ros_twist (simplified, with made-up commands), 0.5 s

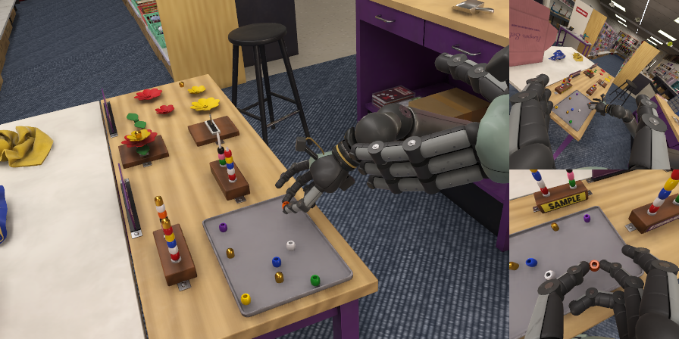R 641 -195 56, 76 2 -65, 5 -100 3, 13, tips 0 -16 145, 23 49 147, 0 15 149, -23 -22 98. L 475 173 433, 70 -70 -15, -60 -68 41, 126, tips 0 76 145, 23 -74 147, 0 -74 147, -23 -74 147. Base. Camera 571 630 668, 14 -84 -53, -99 -8 -12

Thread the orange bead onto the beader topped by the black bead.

right_twist: {linear: {x: 0.098, y: -0.166, z: 0.098}, angular: {x: 0.00, y: -0.01, z: 0.21}}
right_gripper: {position: 0.000}
right_thumb: {thumb_x: 0.000, thumb_y: 0.000, thumb_z: 0.000}
right_index: {index_x: 0.000, index_y: 0.000, index_z: 0.000}
right_middle: {middle_x: 0.000, middle_y: 0.000, middle_z: 0.000}
right_ring: {ring_x: 0.000, ring_y: 0.000, ring_z: 0.000}
left_twist: {linear: {x: 0.000, y: 0.001, z: 0.000}, angular: {x: 0.00, y: 0.00, z: 0.00}}
left_gripper: {position: 0.126}
left_thumb: {thumb_x: 0.000, thumb_y: 0.000, thumb_z: 0.000}
left_index: {index_x: 0.000, index_y: 0.000, index_z: 0.000}
left_middle: {middle_x: 0.000, middle_y: 0.000, middle_z: 0.000}
left_ring: {ring_x: 0.000, ring_y: 0.000, ring_z: 0.000}
cmd_vel: {linear: {x: 0.000, y: 0.000}, angular: {z: 0.000}}
